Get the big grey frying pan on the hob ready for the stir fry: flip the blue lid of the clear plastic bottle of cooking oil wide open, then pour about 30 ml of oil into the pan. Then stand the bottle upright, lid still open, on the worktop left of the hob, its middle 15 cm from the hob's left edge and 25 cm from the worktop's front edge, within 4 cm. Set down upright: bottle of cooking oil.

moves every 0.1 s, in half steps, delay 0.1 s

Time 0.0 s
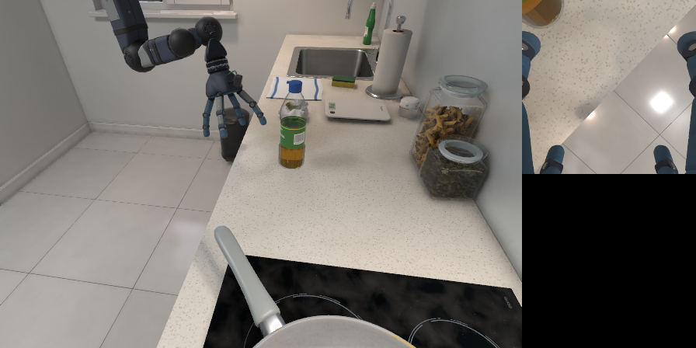C537 R479601441522592467405528515150t500414647i586500647m500586647r414500647e411563481

hold
Ri503500499r497500499
Ri511500495r489500495
Ri517500491r483500491
Ri519500489r481500489
Ri514500491r486500491
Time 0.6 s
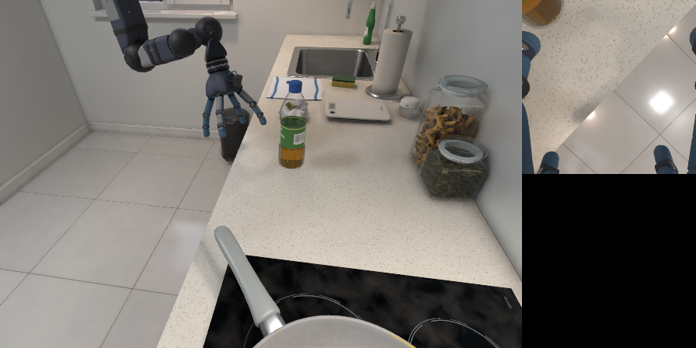C537 R479601441522592467405528515150t500414647i600500639m500586647r400500639e411563481

Ri512500491r488500491
Ri509500493r491500493
hold
Ri504500497r496500497
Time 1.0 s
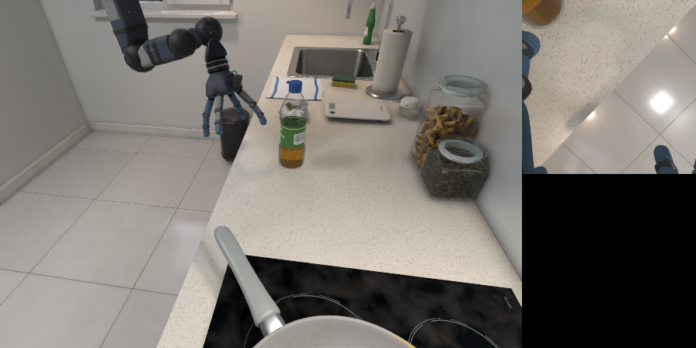C537 R479601441522592467405528515150t500414647i613500630m500586647r387500630e411563481

B497496505
B490487519
B481474537
B473463552
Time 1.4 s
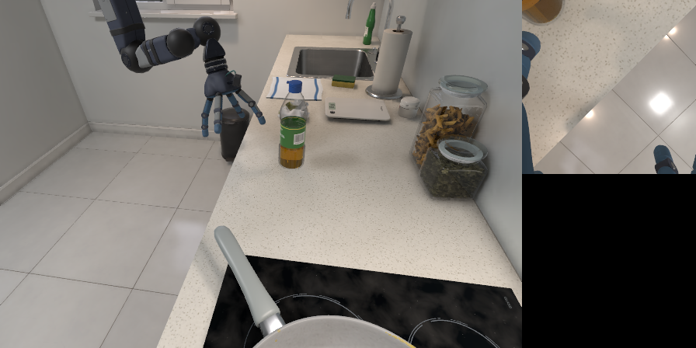C537 R477601441523592468404528509150t500414647i615500629m500586647r385500629e407563477

B468456561
B467454564
B469457561
B475465551
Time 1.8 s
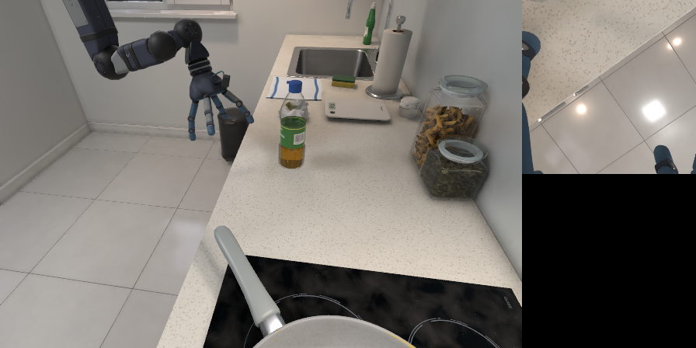C537 R469601439529592473404528492150t500414647i615500629m500586647r385500629e393563462

B482476536
B492488517
hold
hold
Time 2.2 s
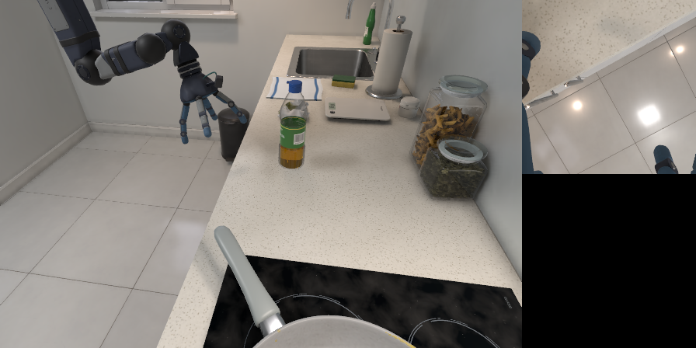C537 R466601438531592475405528485150t500414647i615500629m500586647r385500629e389563456

hold
hold
hold
R503500503506512493500t500501500m500499500
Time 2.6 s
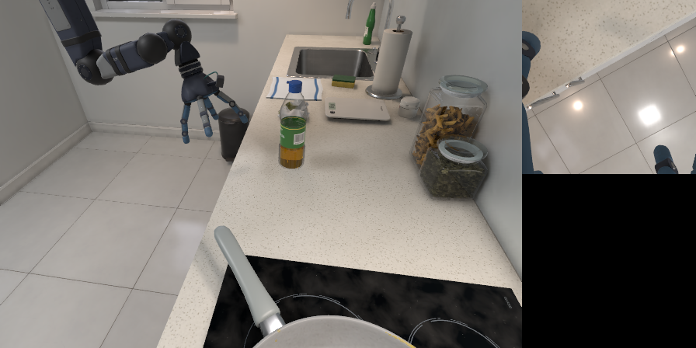C537 R466601438531592475405528486150t500414647i615500629m500586647r385500629e389563456

R505500507513526489500t500505500m500496500
R505500509516530485500t500508500m500492500
R508500510518530485500t500510500m500490500
R507500508518530486500t500510500m500490500
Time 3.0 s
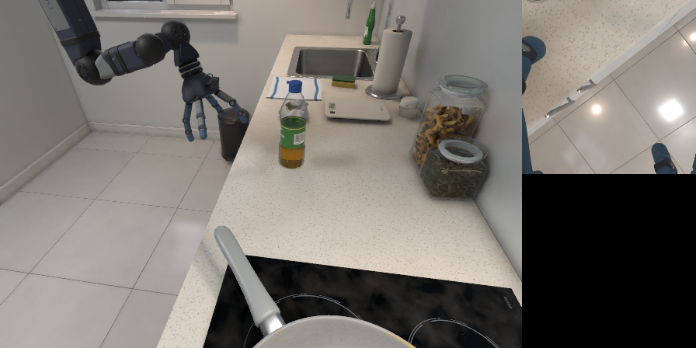C537 R468601440535591478408537508140t500422647i615500629m500578647r385500629e388564457

R507498508516528487500t500508500m500490500
R507498508516528487500t500506500m500489500
R508498510518528486500t500505500m500489500
R508498510518528486500t500506500m500489500
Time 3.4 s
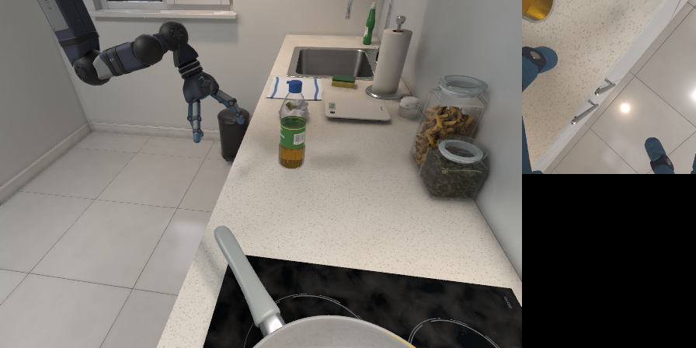C537 R469601442539590482416543533118t500431647i615500629m500565647r385500629e387564457

R506498510518528486500t500507500m500489500
R505496509519530488500t500507500m500489500
R505498509519530488500t500508500m500489500
R507498508519528488500t500508500m500489500
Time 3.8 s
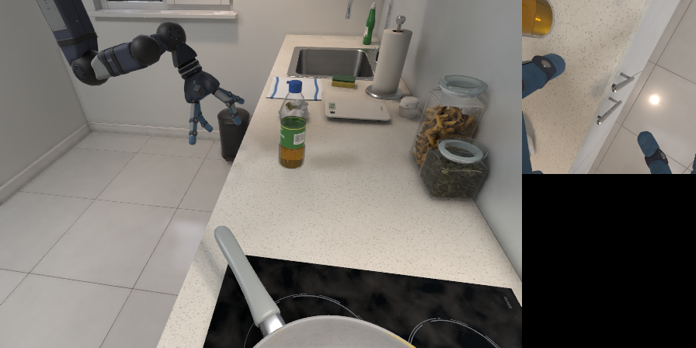C537 R471600444544589485430544556097t500440647i615500629m500552647r385500629e385564457

R507496508521528488500t500508500m500488500
R506496510524530489500t500507500m500488500
R508496510525532488500t500508500m500488500
R509494512527536487500t500509500m500488500
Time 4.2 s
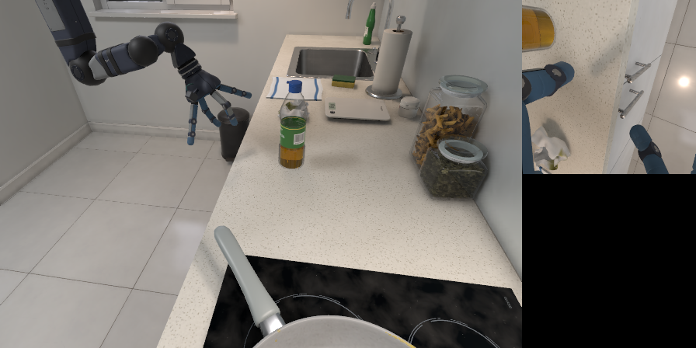C537 R473599446549587490449538577074t500449647i615500629m500539647r385500629e383564458

R509494512531538486500t500510500m500488500e492500501
R510492515535542484500t500511500m500488500e499500498
R511490513537544486500t500511499m500488499e499500498
R511490517542546486500t500511499m500493499e497502499
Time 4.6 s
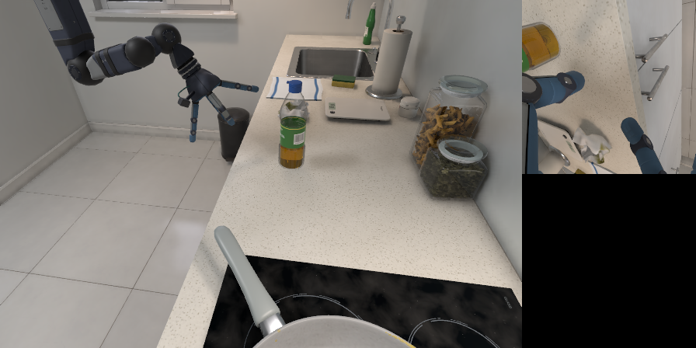C537 R475597449556583495479520596047t500462647i615500629m500525647r385500629e382564458

R510488515544546485500t500511500m500495500e492502501
R508488516546546486500t500511500m500497500
R508488516547546488500t500511500m500498500
R510486515547544488500t500505498i499500501m500490496r501500501
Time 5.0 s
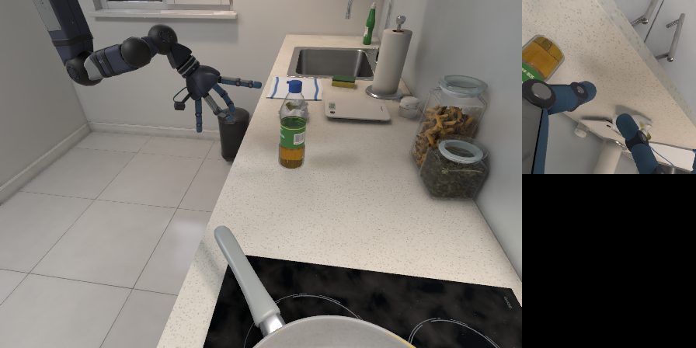C537 R477594453563578501514487598029t500476647i615500629m500520647r385500629e380564459

R508486516548544490500t500501500i499500500m500499500r501500500
R509484512550544489500t500501500m500501500
R510482509550542489500t500505498i499500501m500495497r501500501
R510480505550542491500t500513494i499500501m500483491r501500501
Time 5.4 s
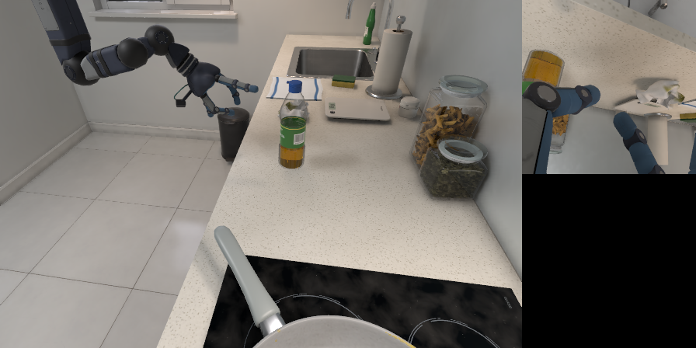C537 R479591456570571507541452578023t500479646i611500632m500518645r389500632e378565460

R511478502550542491500t500501501i504500497m500503501r496500497
R513478499550542491500t500500501i502500498m500500501r498500498
R511478496550542491500t500494504i503500497m500512506r497500497
R513476490550542489500i503500497r497500497
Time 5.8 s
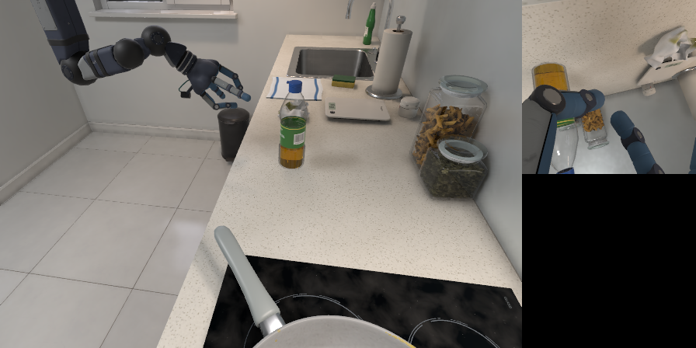C537 R482586456577564509556427539016t500482645i612500632m500514645r388500632e376565460

R513476489550540489500
R512474487552540490500
R512472482551540489500m500501500
R510472481551538489500
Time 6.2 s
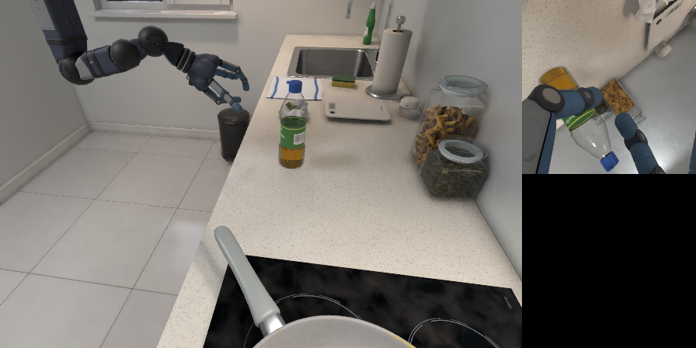C537 R485580453584554507555417492024t500480647i612500632m500520647r388500632e374565461

R509470479551538489500
R510470475553538486500
R508472476553536486500
R506470472554536485500
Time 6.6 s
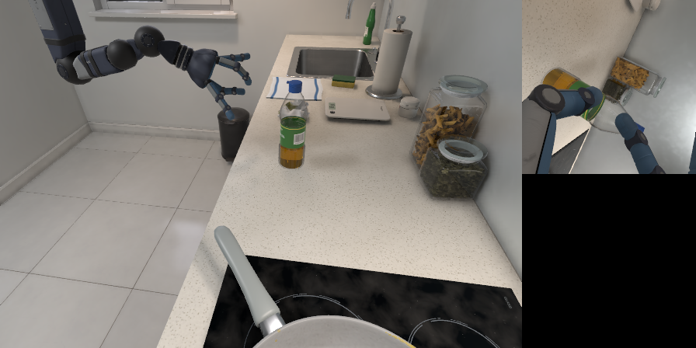C537 R487574448589545502539425447024t500480647i612500632m500520647r388500632e372565462

R506468470554536483500
R503470469554534483500
R503470469554532483500
R500470468553530482500
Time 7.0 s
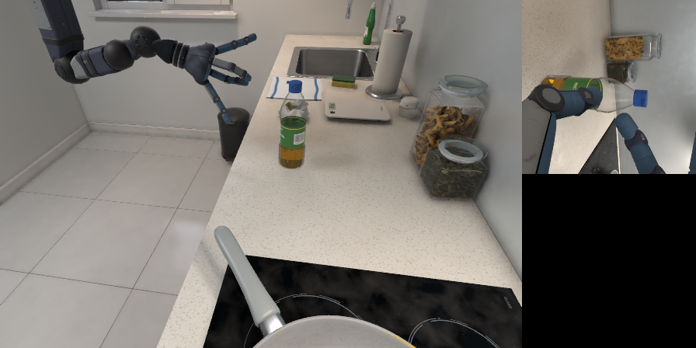C537 R489567441594534495514451414024t500480647i612500632m500520647r388500632e371565463

R499470470550528480500
R497474471547524482500
R497476475543522483500
R496478478537518486500
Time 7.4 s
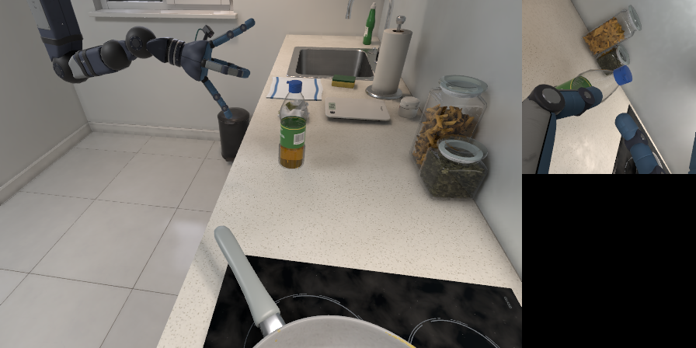C537 R488561434596525488492484402024t500480647i612500632m500520647r388500632e369564464

R497482482531514486500
R498490488518510491500
hold
R500500500500500500500
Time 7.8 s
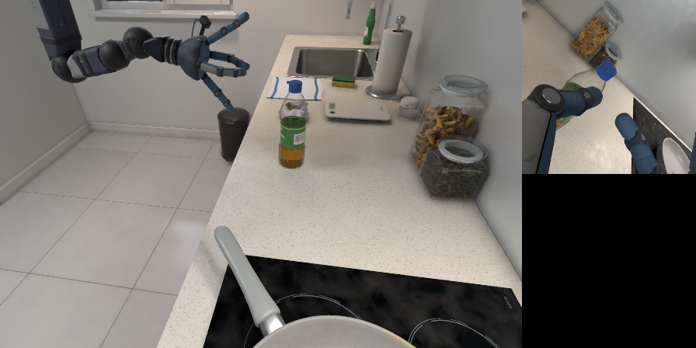C537 R488558432597521484484500401024t500480647i612500632m500520647r388500632e368564464

hold
hold
R525510497500500506500t500502500i503500497m500498500r497500497
R548518492502502512500t500505500m500495500
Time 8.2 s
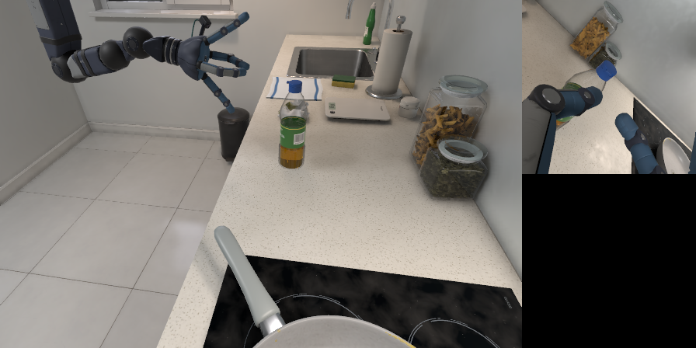C537 R489559432596523485484500401023t500481647i612500632m500520647r388500632e370565463

R562520489503502514500t500505500m500495500
R558524490502502516500t500505500m500495500
R558522490502502516500t500505500m500494500
R555520492504502516500t500505500m500494500
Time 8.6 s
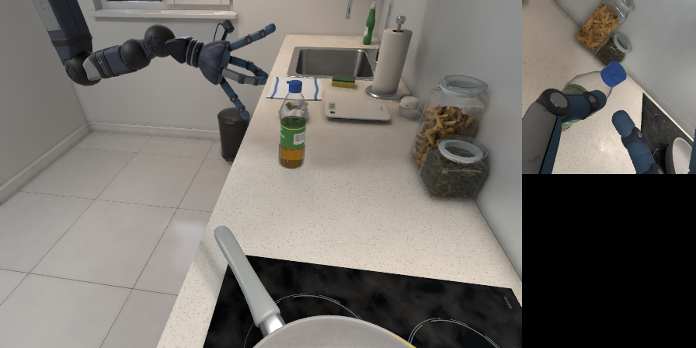C537 R502564429593533484483500401011t500487647i611500632m500514647r389500632e383564457

R534514493502502510500t500503499i503500497m500495498r497500497
Rt500501500m500498500
Rt500501500i503500498m500499500r497500498
hold
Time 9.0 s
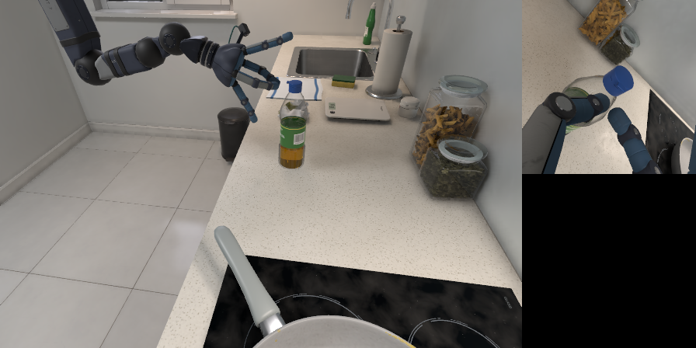C537 R507566429591537483482500402005t500490647i611500633m500510647r389500633e388563456

R502500499i504500496r496500496
R512504498500502500500
R524506495
R526504496
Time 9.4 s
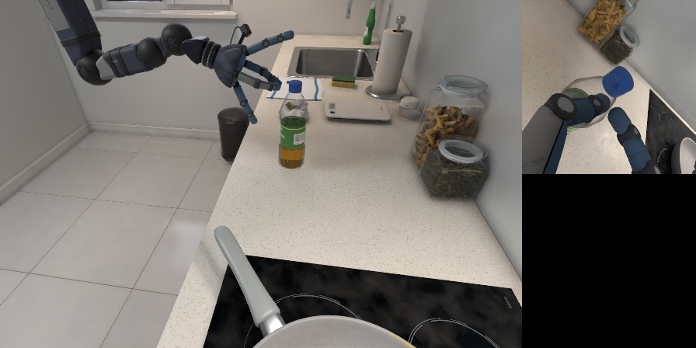C537 R509567428591537482481500402003t500490647i614500629m500510647r386500629e390563456

R524502495
R516502498
R512498498
R506496498
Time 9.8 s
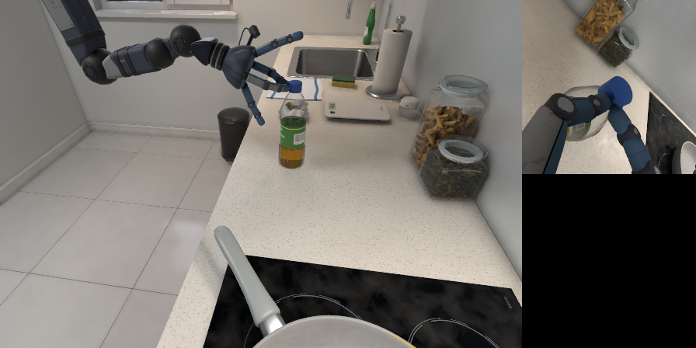C537 R513567427591537482481500402003t500490647i615500629m500510647r385500629e394562455

R504492499
R500488500
R500484500
R502482499
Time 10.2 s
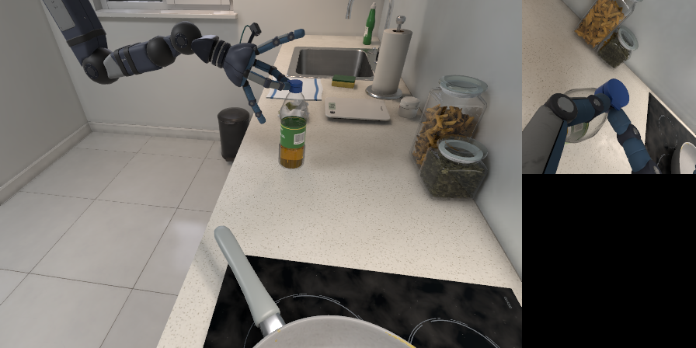C537 R513565427591537482481500402004t500490647i615500629m500510647r385500629e395562454

R502482499498500501500
R504482500486494503500
R510480498474490506500
R516482496468486506500
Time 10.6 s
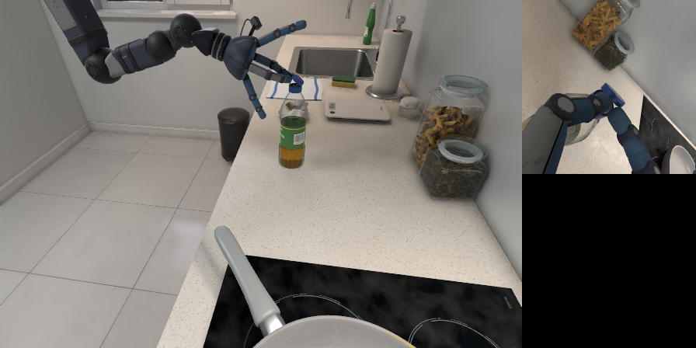C537 R514561427591538482485490402004t500490647i615500629m500510647r385500629e397561454

R522484496466486507500
R526492494466486507500
R530496495466486507500
R529502493468488506500
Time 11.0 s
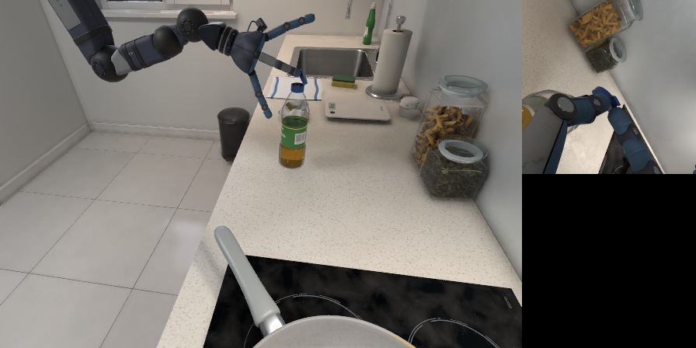C537 R520559426591538482496465406004t500490647i615500629m500510647r385500629e402560452

R528502495474490506500
R525506497480492504500
R520506496486494503500
R510506498493496503500
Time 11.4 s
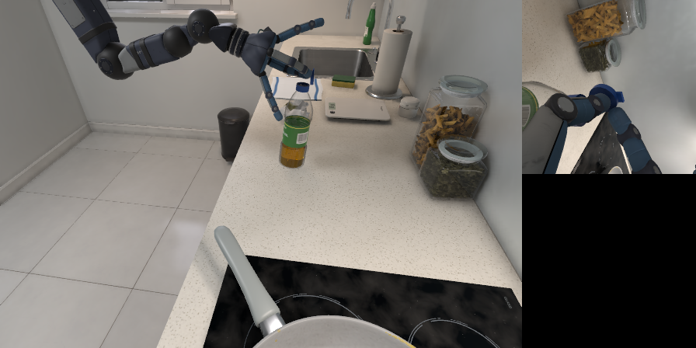C537 R525560425591538482503450413004t500490647i615500629m500510647r385500629e407558451

hold
hold
hold
hold
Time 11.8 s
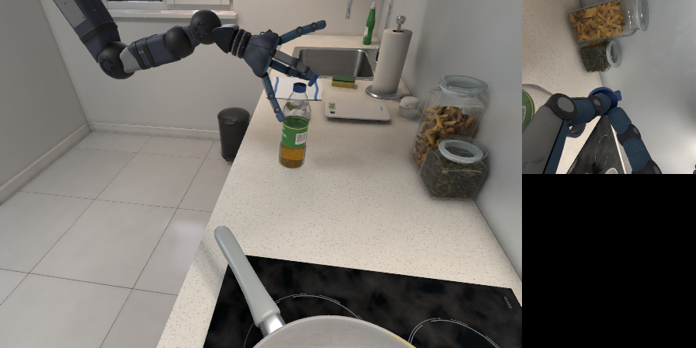C537 R525560425591538482504449414003t500491647i615500629m500510647r385500629e407558451

R494492502496498500500t500497500m500503500
R484484504491498499500t500493500m500507500
R454480509488496496500t500490500m500510500
R422482515484494491500t500489500m500512500
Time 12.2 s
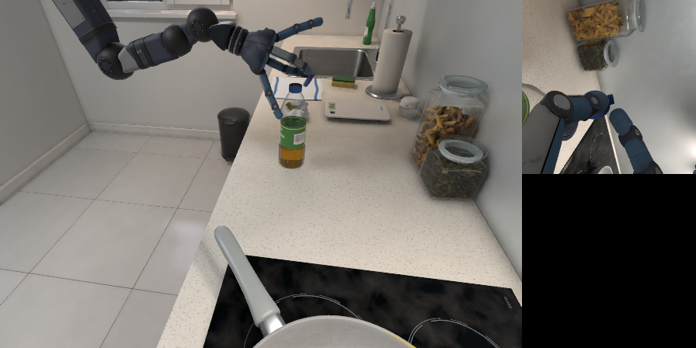C537 R521557426592536482505445417014t500485647i615500629m500515647r385500629e403559452

R403504516482494488500t500489500m500512500
R406528517485494484500t500489500m500512500
R422554515487494484500t500488500m500512500
R443572509487494484500t500488500m500512500
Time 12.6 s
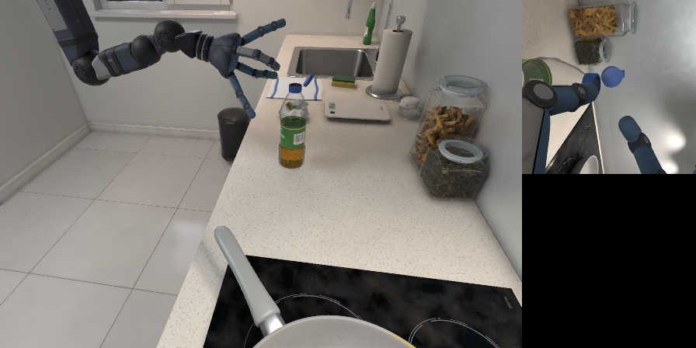C537 R502561429595524483503435424042t500471647i615500629m500528646r385500629e381564459

R464588506490494485500t500488500m500513500
R473600502492496486500t500489500m500513500
R483606500495498487500t500489500m500512500
R490600497496500489500t500489500m500512500
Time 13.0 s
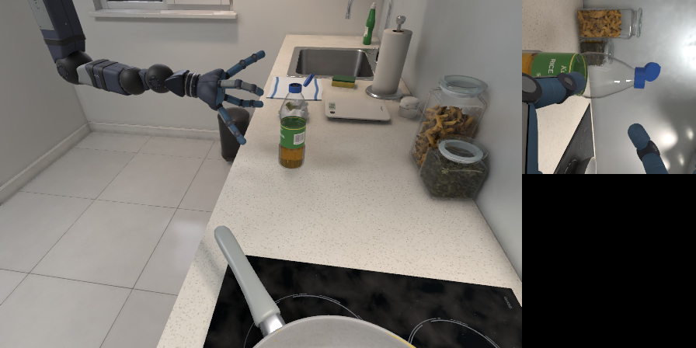C537 R496582430598513485498430428071t500456647i615500629m500543647r385500629e372565462

R497562497t500489500m500512500
R497522499t500488500m500512500
Rt500488500m500512500
Rt500488500m500512500
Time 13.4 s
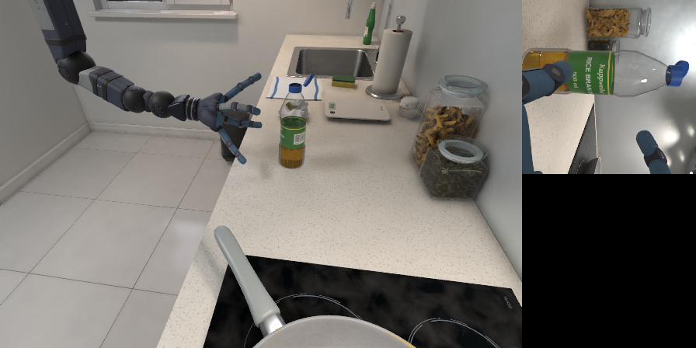C537 R495590430598510484496430429099t500442647i615500629m500557647r385500629e373565461

Rt500489500m500512500
Rt500489500m500512500
R502500499t500488500m500512500
Rt500491500m500512500
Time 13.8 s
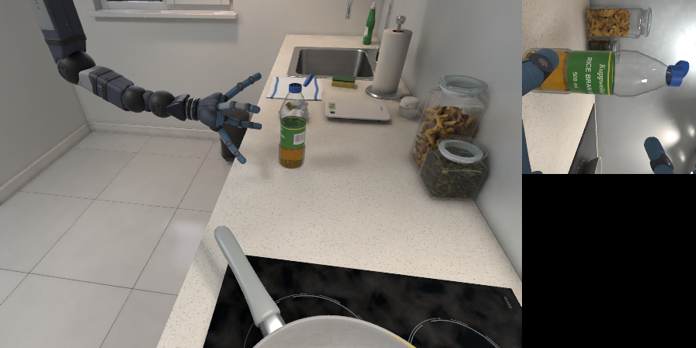C537 R495590430598511484496430429127t500428647i615500629m500571647r385500629e374565461

R502498499t500492500m500512499
Rt500491500m500511499
Rt500494501
Rt500495500m500504500
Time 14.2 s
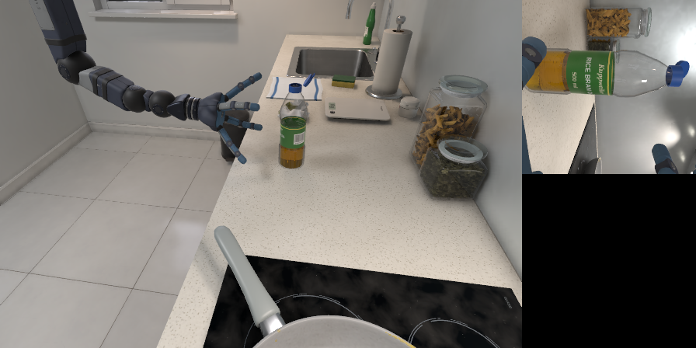C537 R496589430598511484496430429150t500417647i615500629m500585646r385500629e374565461

Rt500497500i499500501r501500501
Rt500498499i495500504r505500504
Ri486500511r514500511
Ri477500515r523500515
Ri476500514r524500514
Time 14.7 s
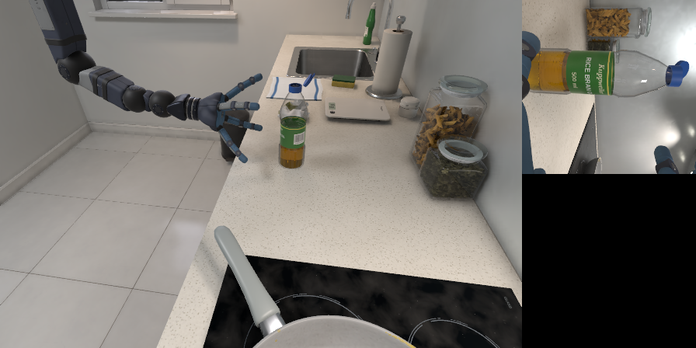C537 R496589430598510484496430429150t500414647i607500635m500586646r393500635e374565461

hold
hold
hold
hold
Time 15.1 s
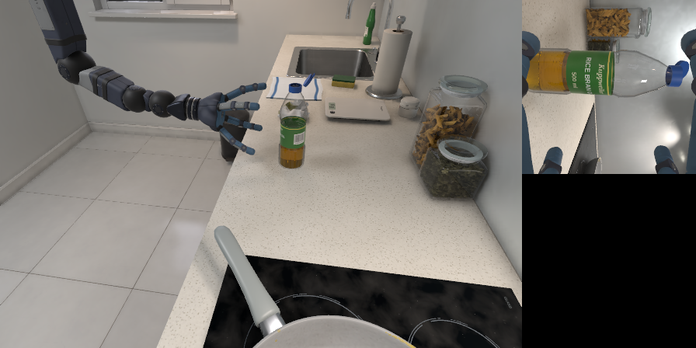C537 R496589430598510484496430429150t500414646i587500646m500586646r413500646e374565461

R528520495499500492500t500503500i497500500m500497500r503500500
R557536491497500486500t500506500i494500500m500494500r506500500
R567534491497500486500t500509500i491500500m500491500r509500500
R559528492499498492500t500510500i490500500m500490500r510500500
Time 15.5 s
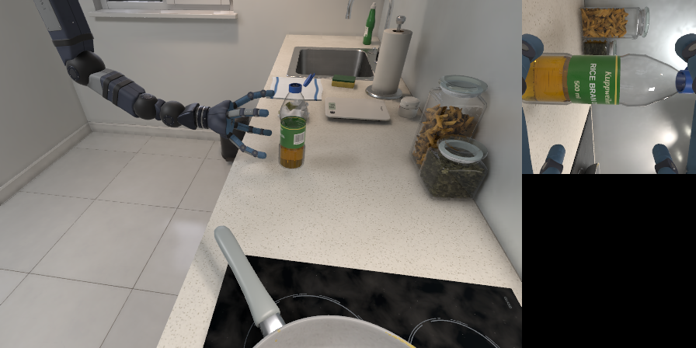C537 R505595428599503484491429430144t500420647i581500647m500580647r419500647e386564456

R557520491500498496500t500510500i489500500m500489500r511500500
R556514489499500498500t500507500i495500500m500495500r505500500
R545510495t500505500i495500500m500495500r505500500
R533504496t500505500i494500500m500494500r506500500
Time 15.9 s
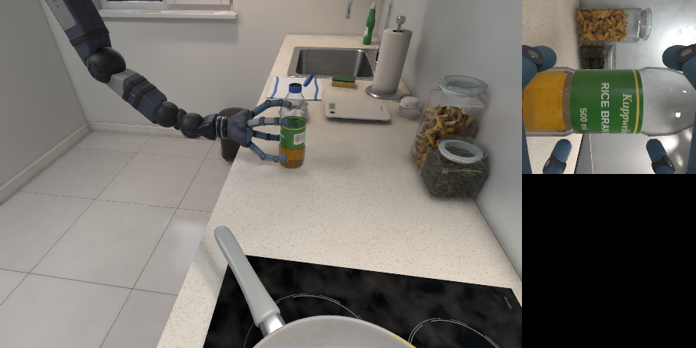C537 R516598427599500485489429430125t500430647i571500647m500571647r429500647e402560451

R516502498t500506500i490500500m500490500r510500500
Rt500507500i489500500m500489500r511500500
Rt500507500i488500500m500488500r512500500
Rt500499500i495500500m500495500r505500500
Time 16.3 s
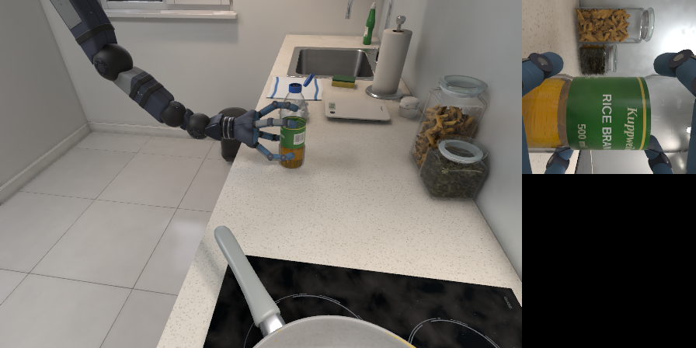C537 R518598426599500485489429430105t500438647i560500647m500559647r439500647e404559450

Rt500499500i495500500m500495500r499500500
Rt500498500i496500500r504500500
Rt500504501i489500500m500489500r512500500
Rt500509500i483500499m500483499r519500499
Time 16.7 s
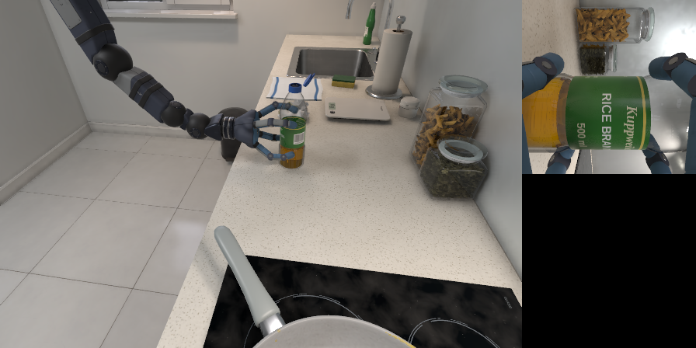C537 R518598426599500485489429430104t500437647i557499647m499557647r442501647e404559450

Rt500509500i483501498m501483498
Rt500512499i479502497m502480497r516498498
Rr513497498
Ri482502498m502483498r514498498
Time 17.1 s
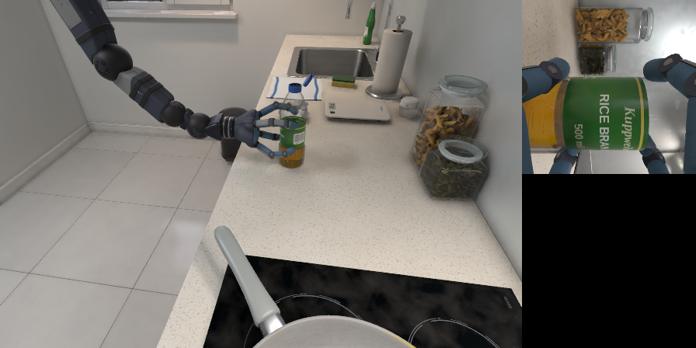C537 R519597426599500485489429430092t500444647i553498646m498552646r450502646e404559450

hold
hold
R498498501
R498490501
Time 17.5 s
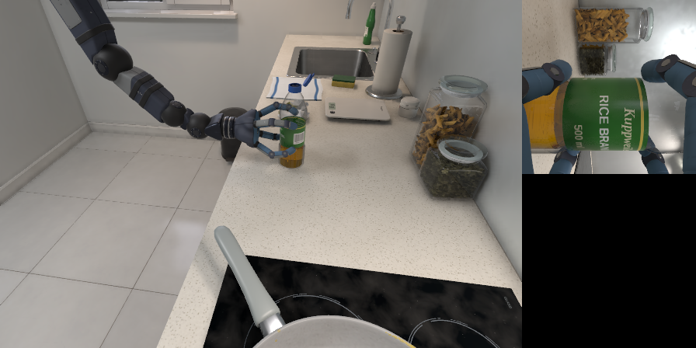C537 R519597426599500485489429430090t500445647i551497646m497551646r450502646e404559450

R498476501
R498462501
R500452500i486506498
R501446497m506488498
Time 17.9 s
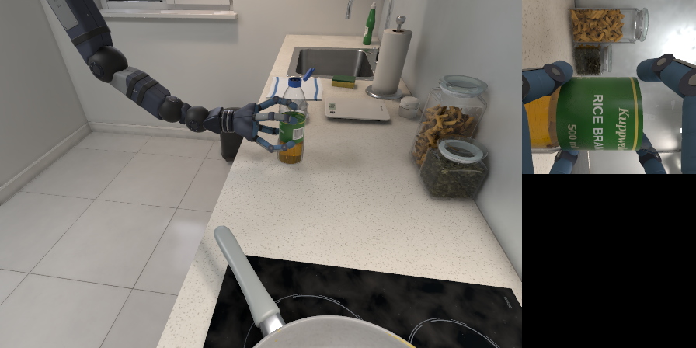C537 R518591426599501485490429430086t500446647i549494646m495548646r451502646e398561452

R501442497i486507498
R499448498r512497498
R500468500
R500488500499500498500
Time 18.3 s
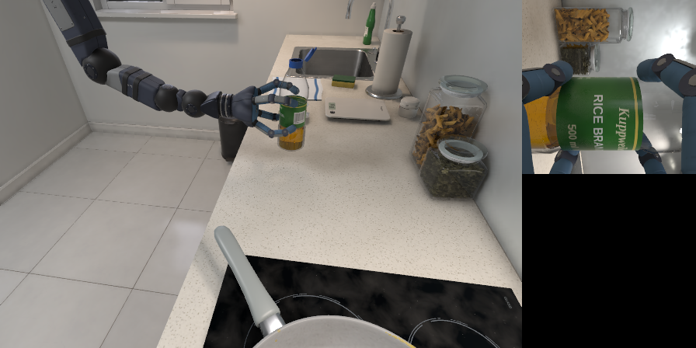C537 R518581426599501485490429430086t500446647i550494646m495548646r451502646e395562454

hold
hold
hold
Rm507488498 B501495500
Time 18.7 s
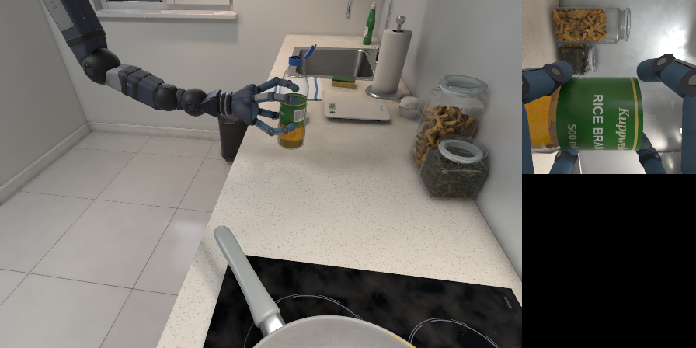C537 R518580426599500485489429430086t500446647i549494646m495548646r451502646e395562454

B502485500
B503473500
B503463501
B504454501
